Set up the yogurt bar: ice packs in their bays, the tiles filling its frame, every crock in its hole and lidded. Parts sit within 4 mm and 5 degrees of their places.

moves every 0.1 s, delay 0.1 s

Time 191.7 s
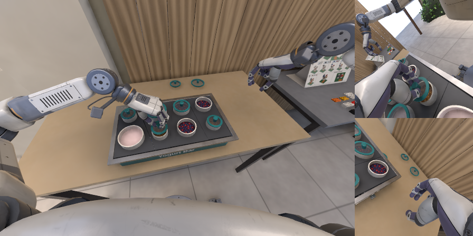C552 R584575352499600500448499585033t515523624i523571625m506571625r490540566l479539559e636543261 L483593315520598497403520515011t515467623i523442625m505441625r490458556l478459551e377563289

L500504500
L499508499
L499510499
L499509499t500488496i499506498m500507497
L500508500t500496499i500502499m500502499
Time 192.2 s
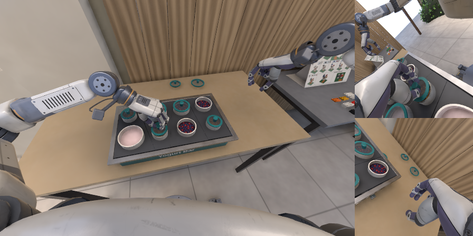C552 R584575352499600500448499585033t515523624i523571625m506571625r490540566l479539559e636543261 L483595315520598497403520515011t515467623i523442625m505441625r490458556l478459551e377564289

L500506500t500501500i500499500m500499500
Lt500503500i500497500m500497500
Lt500504500i500495500m500496500
hold
Lm500498500
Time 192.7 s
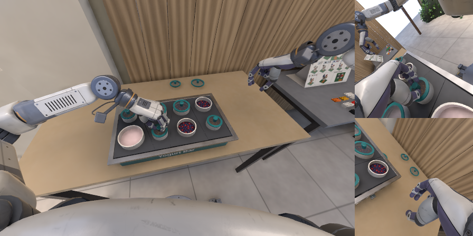C552 R584575352499600500448499585033t515523624i523571625m506571625r490540566l479539559e636543261 L482598315520598497403520515017t515470623i524438625m505438625r490458556l478459551e377565288

hold
hold
L500489500t500504500i500496500m500495500r500501502l500501502
L500479501t500507500i500494500m500493500r501503503l500501504
L500478504t500505501r500501506l500501503
L502485509500499501500t500502501m501498500r500501504l501501505
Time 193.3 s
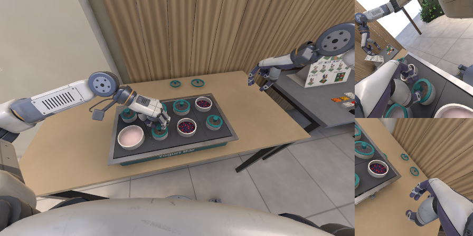C552 R584575352499600500448499585033t515523624i523571625m506571625r490540566l479539559e636543261 L482592315520598497403520515031t515476624i524431625m505431625r490460559l478460554e377563289

L504491524500498502500e511495515
L507495539500497503500r500500502l501501504e518493523
L509499550500496504500i500499501r500500502l500500502
L510501554501496505500r500500502
L510502556501496505500r500500502
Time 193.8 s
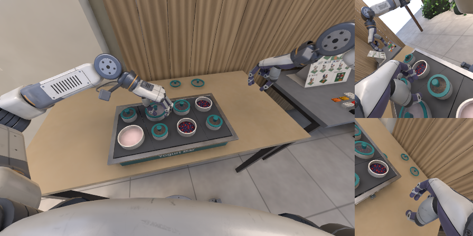C552 R584574352499600500448500585033t515523624i523571625m506571625r490540566l479539559e636543261 L485589332516599498402516511033t515477624i524429625m506430625r490460564l478461559e387560300

L510503555501495505500r500500502
L510505555501495505500l501500500e532493525
L510507556501495505500
L509512554501496505500
L509518552501496505500
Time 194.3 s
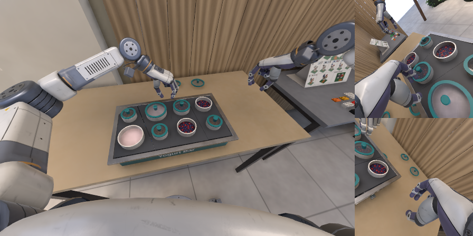C552 R584574352499600500448499585033t515523624i523571625m506571625r490540566l479539559e636543262 L490591361507600499400507503033t515477624i524429626m506430625r490460566l479461559e404559313

L508527549500496505500
L507535542500497504500
L505545529501498503500e527513508
L503549517
L501543507501499501500
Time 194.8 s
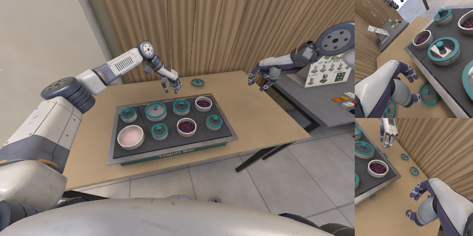C552 R584574352499600500448500585033t515523624i523571625m506571625r490540566l479539559e636543261 L493605380501600499400501499033t515477624i524429626m506430625r490460566l479461559e420562319

L500530502
L500516500
L500506500
hold
hold
